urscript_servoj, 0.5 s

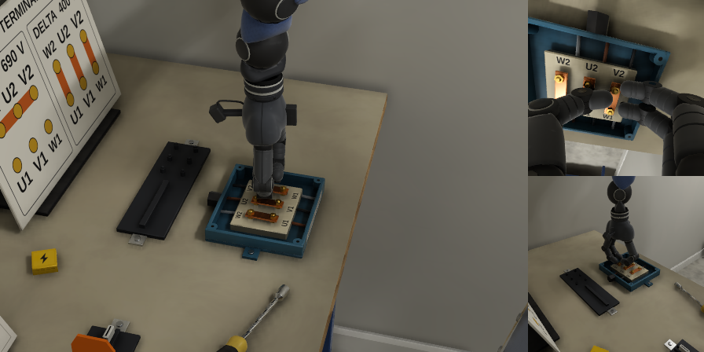R joints 121 31 -137 114 -56 15 -139, 695 -212 832, -4 -3 -100, 57 -82 0, 7, tips 0 -16 158, 15 14 160, -15 14 160. Torso joints 590. Base. Camera -25 680 1718, 50 -62 -60, -77 -64 2
servoj([2.1174, 0.5382, -2.3847, 1.9885, -0.9706, 0.2585, -2.4282])
rq_move(243)
set_thumb([0.000, -0.016, 0.158])
set_index([0.015, 0.014, 0.160])
set_middle([-0.015, 0.014, 0.160])
set_torso([0.590])
set_base([0.000, 0.000, 0.0000])

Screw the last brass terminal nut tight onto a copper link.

servoj([2.1165, 0.5368, -2.3853, 1.9873, -0.9701, 0.2581, -2.4240])
set_middle([-0.015, 0.013, 0.159])
set_base([0.000, 0.000, -0.0001])
